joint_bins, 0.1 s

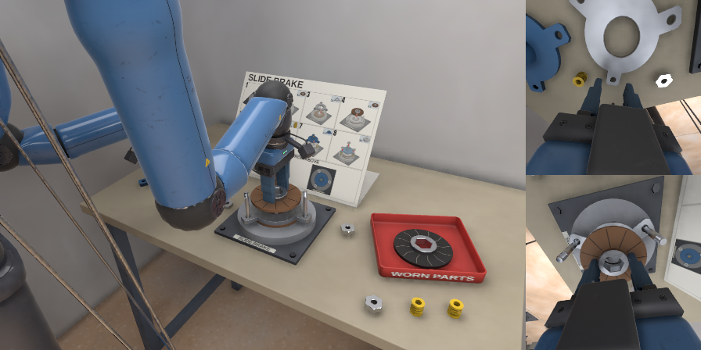R joints -16 3 100 0 -103 -82, 438 -115 95, 0 0 -100, 99 13 0, 54. L joints -17 -14 109 0 -95 -6, 336 138 52, 0 0 -100, -38 -92 0, 41. Torso joints 830. Base. Camera -140 -574 586, 65 56 -52, 63 -77 -4

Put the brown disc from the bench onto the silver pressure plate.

128 128 127 128 129 128 119 128 128 128 128 128 128 111 128 128 128 128
